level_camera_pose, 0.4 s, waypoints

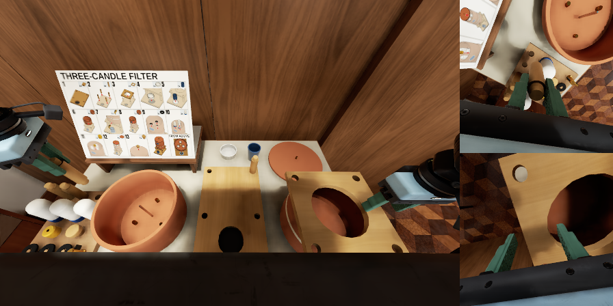R 378 375 137, 1 100 0, -100 1 1, 65. L -435 325 223, 1 100 1, 33 1 -94, 26. Base. Head 0 51. Camera 556, 0 78 63, 100 0 0
R595594284501600500400501501065 L391581306501600501533501406026 B500500500 E500500

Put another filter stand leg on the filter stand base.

L428578305502600501522500402015
